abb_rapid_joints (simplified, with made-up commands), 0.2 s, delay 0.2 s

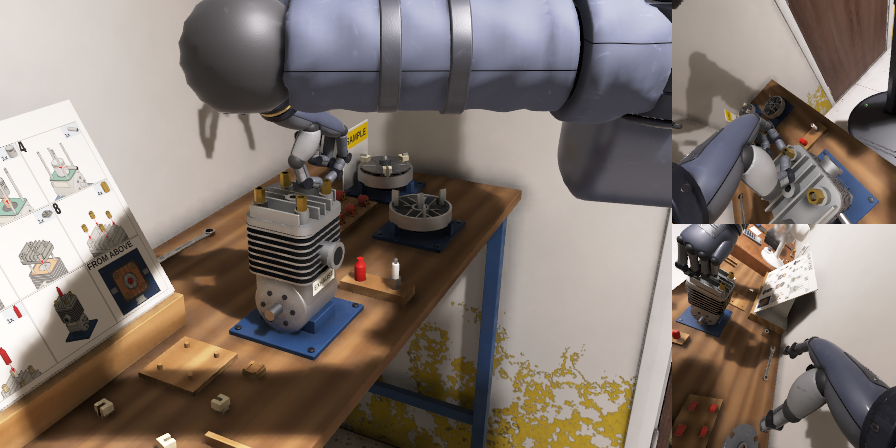R joints 107 57 -112 75 130 -61 -54, 601 -327 1091, 0 0 -100, 48 88 0, 96, tips 15 -12 123, 24 104 125, 7 106 125, -10 40 66, -21 39 59. L joints 92 20 -103 93 123 -53 -59, 435 -54 1002, 0 -1 -100, 47 88 -1, 2, tips 18 -34 106, 18 -58 109, 7 -45 63, -10 -43 56, -22 -42 51. Torso joints 753. Base. Camera 176 841 1380, 24 -88 -42, -97 -25 -1
T_ROB_R: MoveAbsJ [107.0,56.6,-111.8,74.8,130.0,-60.9,-54.2], v10, fine, tool0;
T_ROB_R: g_MoveTo 96.0;
T_ROB_R: Set_thumb [15.3,-12.2,122.7];
T_ROB_R: Set_index [23.6,103.6,125.1];
T_ROB_R: Set_middle [6.5,105.8,125.3];
T_ROB_R: Set_ring [-9.8,40.4,65.9];
T_ROB_R: Set_little [-21.0,39.3,59.4];
T_ROB_L: MoveAbsJ [91.7,19.8,-103.0,92.8,123.3,-53.2,-59.3], v10, fine, tool0;
T_ROB_L: g_MoveTo 1.9;
T_ROB_L: Set_thumb [17.9,-34.3,106.5];
T_ROB_L: Set_index [18.1,-57.8,109.2];
T_ROB_L: Set_middle [6.6,-44.8,62.9];
T_ROB_L: Set_ring [-10.0,-42.9,55.9];
T_ROB_L: Set_little [-21.6,-41.6,50.8];
Set_torso [753.4];
Set_base [0.0,0.0,0.0];

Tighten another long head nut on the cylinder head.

T_ROB_R: MoveAbsJ [107.0,56.6,-111.8,74.7,130.1,-61.0,-54.3], v10, fine, tool0;
T_ROB_R: Set_thumb [15.2,-12.2,122.7];
T_ROB_R: Set_index [23.7,105.3,124.4];
T_ROB_R: Set_middle [6.6,106.0,125.3];
T_ROB_R: Set_ring [-9.8,40.5,66.0];
T_ROB_R: Set_little [-20.6,39.3,59.3];
T_ROB_L: MoveAbsJ [91.6,19.8,-103.3,93.1,123.1,-53.4,-59.3], v20, fine, tool0;
T_ROB_L: g_MoveTo 10.4;
T_ROB_L: Set_thumb [18.5,-28.0,106.4];
T_ROB_L: Set_index [17.9,-64.6,108.4];
T_ROB_L: Set_middle [6.6,-44.8,63.9];
T_ROB_L: Set_ring [-10.6,-42.5,56.4];
T_ROB_L: Set_little [-21.2,-41.6,50.9];
Set_base [0.1,0.0,0.0];
